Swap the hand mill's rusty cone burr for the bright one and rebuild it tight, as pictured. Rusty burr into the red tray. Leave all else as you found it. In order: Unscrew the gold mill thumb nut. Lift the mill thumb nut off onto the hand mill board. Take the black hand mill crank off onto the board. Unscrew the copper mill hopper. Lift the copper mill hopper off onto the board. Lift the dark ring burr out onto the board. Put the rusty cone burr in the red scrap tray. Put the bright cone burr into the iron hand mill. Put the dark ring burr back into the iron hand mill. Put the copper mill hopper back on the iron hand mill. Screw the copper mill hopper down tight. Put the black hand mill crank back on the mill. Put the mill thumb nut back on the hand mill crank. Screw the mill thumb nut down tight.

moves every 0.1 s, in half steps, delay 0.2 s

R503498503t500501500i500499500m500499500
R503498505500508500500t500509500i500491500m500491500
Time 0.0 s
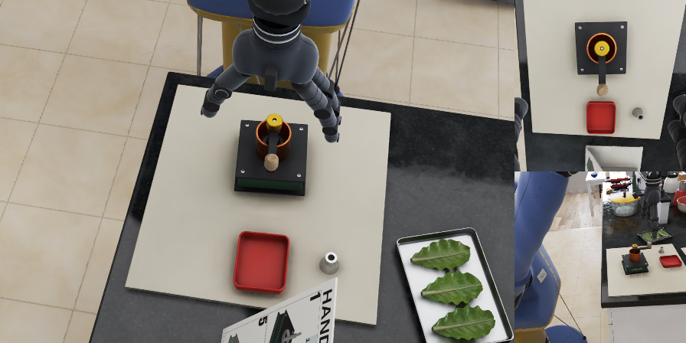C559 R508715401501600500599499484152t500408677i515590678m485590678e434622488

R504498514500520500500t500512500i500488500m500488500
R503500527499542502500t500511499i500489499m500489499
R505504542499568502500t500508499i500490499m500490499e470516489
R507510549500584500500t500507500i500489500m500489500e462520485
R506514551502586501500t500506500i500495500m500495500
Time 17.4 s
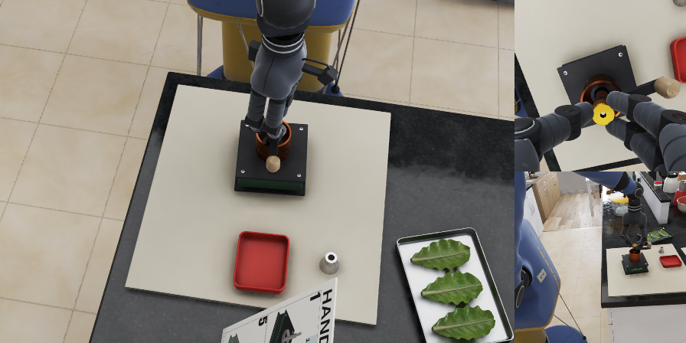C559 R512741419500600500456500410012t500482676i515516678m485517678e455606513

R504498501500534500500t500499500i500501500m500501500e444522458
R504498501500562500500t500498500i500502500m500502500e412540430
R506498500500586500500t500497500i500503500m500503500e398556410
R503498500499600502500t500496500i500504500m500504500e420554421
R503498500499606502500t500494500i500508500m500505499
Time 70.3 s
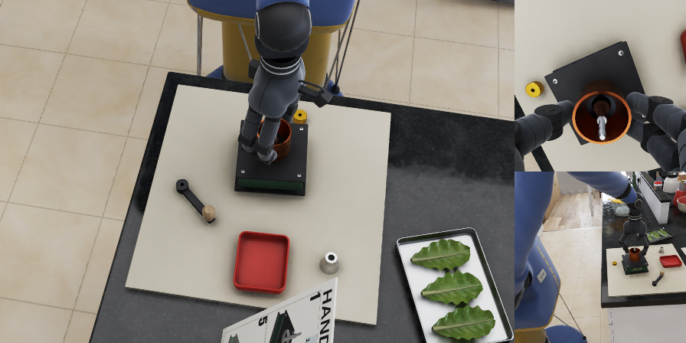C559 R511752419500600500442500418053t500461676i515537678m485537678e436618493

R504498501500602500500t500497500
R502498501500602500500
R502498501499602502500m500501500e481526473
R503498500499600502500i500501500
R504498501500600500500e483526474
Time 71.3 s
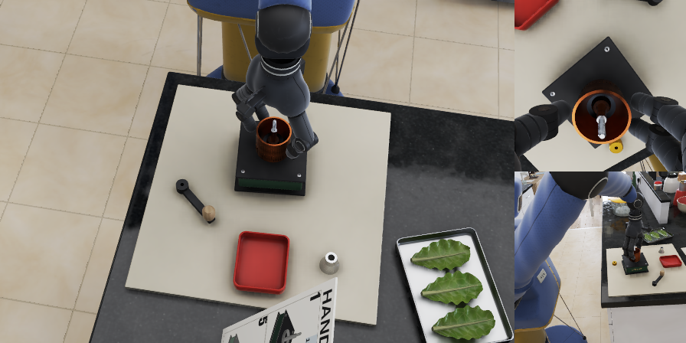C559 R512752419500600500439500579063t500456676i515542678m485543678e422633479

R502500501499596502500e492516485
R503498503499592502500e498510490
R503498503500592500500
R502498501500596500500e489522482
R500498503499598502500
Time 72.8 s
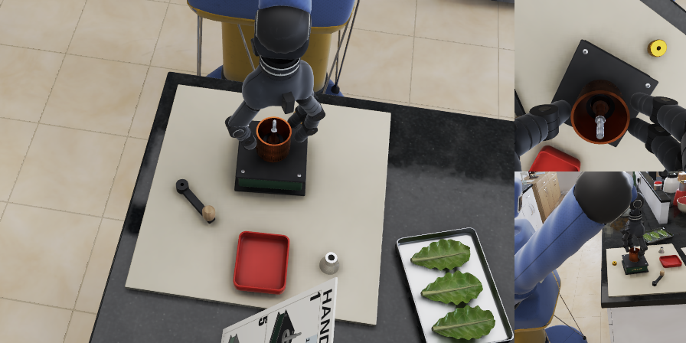C559 R511752419500600500594500534060t500458676i515541678m485541678e415644470

R503498503500492500500t500499500i500495500m500494500
R503498503500470500500t500499500i500495500m500494500
R504498501499446502500t500502499i500499499m500498499
R503498500500422500500t500509499i500496499m500496499e511482512
R502498501502406501500t500512498i500492498m500492498
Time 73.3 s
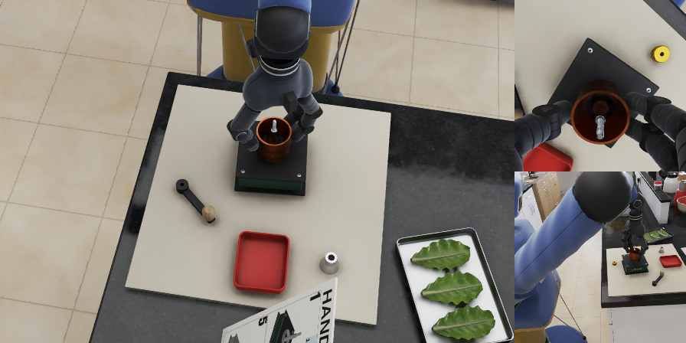C559 R511752419500600500588500547053t500459677i515535679m485535679e415644470

R502496501500400500500t500513498i500490498m500491498
R502498501500400500500i500489498m500490498e511478518
R502498501500400500500
R502496501500400500500i500488498e517474520
R502498501502398501500
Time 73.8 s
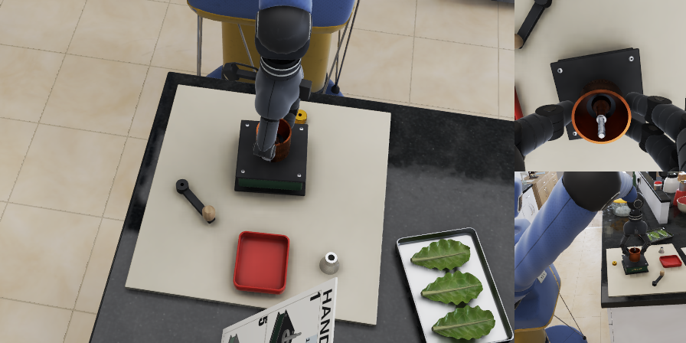C559 R512752418500600500521500598049t500463676i515536678m485534678e419638474

R502498501500400500500
R502496501500400500500e517478523
R502498501500400500500
R503498500502400501500e523474523
R503496500502400501500
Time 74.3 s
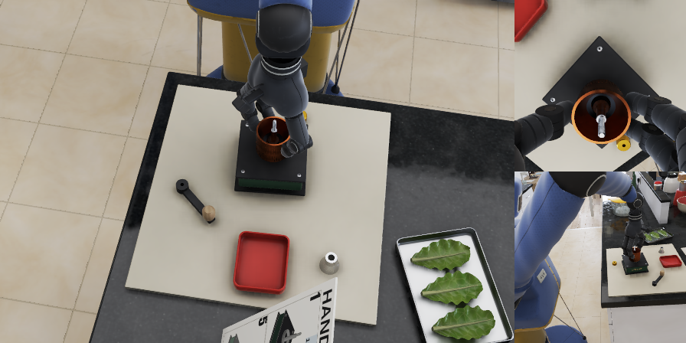C559 R512752419500600500435500576049t500463676i515535678m485534678e423631480

R503498500500400500500e523476523
R503498500501398498500
R503496500500400500500
R503496500500400500500e530474526
R503494500500400500500
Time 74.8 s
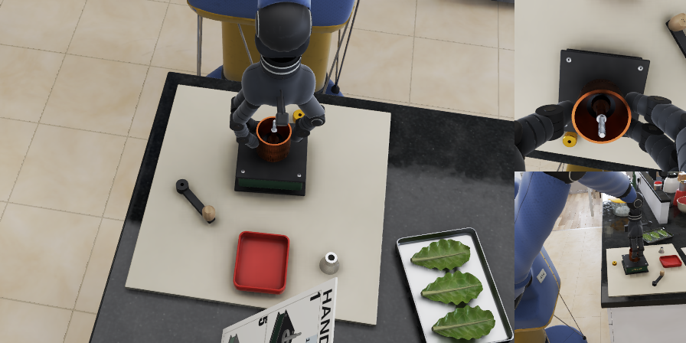C559 R512752419500600500400500493049t500463676i515536678m485534678e429624487

R503494500500398500500
R503494500500400500500
R504492501500406500500e534480525
R503494503502440501500
hold
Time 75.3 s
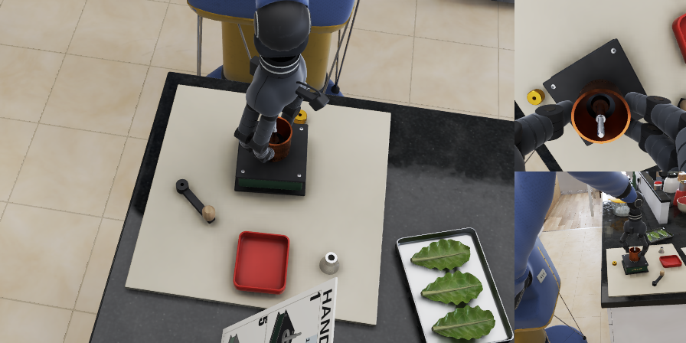C559 R511752419500600500445500417049t500462677i515535679m485534678e436618494

hold
hold
hold
R503478503e484504497
R503458503e474506499
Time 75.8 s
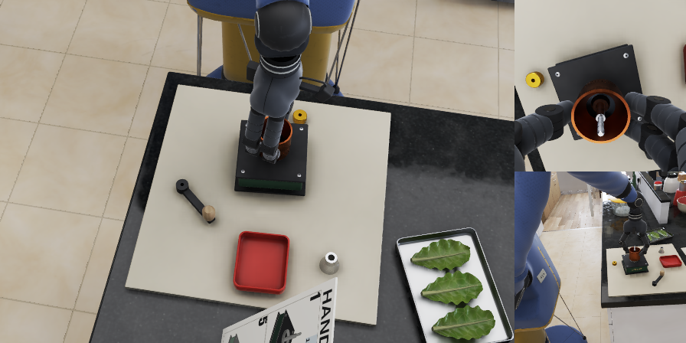C559 R511751419500600500460500408049t500462677i515535678m485534678e439616496

R503438503e481496513
R504426501
R504420501
R502426504
R490444520500504500500
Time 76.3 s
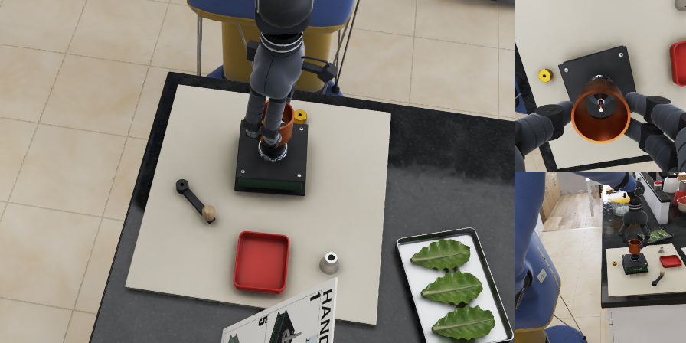C559 R511738419500600500460500408049t500462677i515535678m485534678e436615500

R474468541500508500500e453496526
R455504567500512500500e417512512
R443536583500514500500e401522509
R443568586502516501500e388542484
R450588578502518501500e402550469
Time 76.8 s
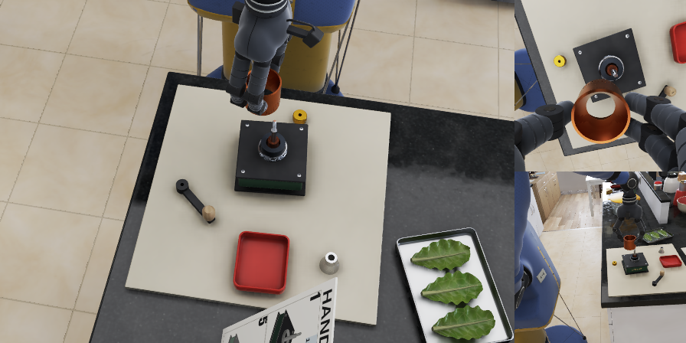C559 R504730429500600500454500411049t500462677i515535678m485534678e427612508

R460604561502518501500e430546462
R470608546502516501500e456540459
R485592529502514501500e476538455
R494572516500512500500e488532460
R499546507
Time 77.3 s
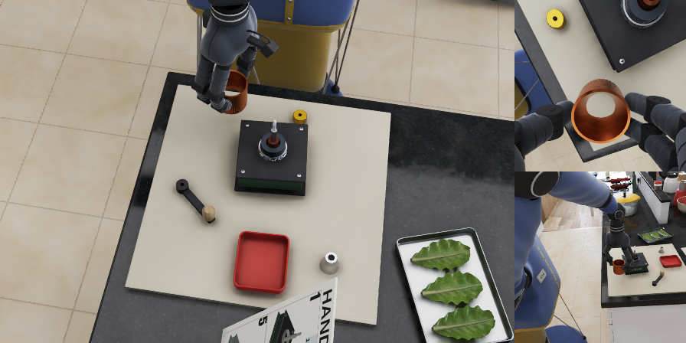C559 R492756445500600500441500419049t500462677i515535678m485534678e405623502

R500526503
R503514503
R503510503
hold
R502500501
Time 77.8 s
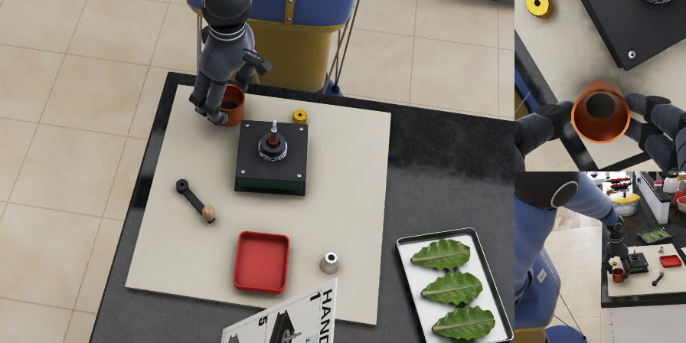C559 R492766446500600500438500422049t500462677i515535678m485534678e404628495

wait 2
Rt500510498i500491498m500493498
Rt500504499i500497499m500497499
Rt500499500i500501500m500501500
R503492500t500498500i500502500m500502500
R503466500t500497500i500503500m500503500
R506436500t500496500i500504500m500504500e499476537
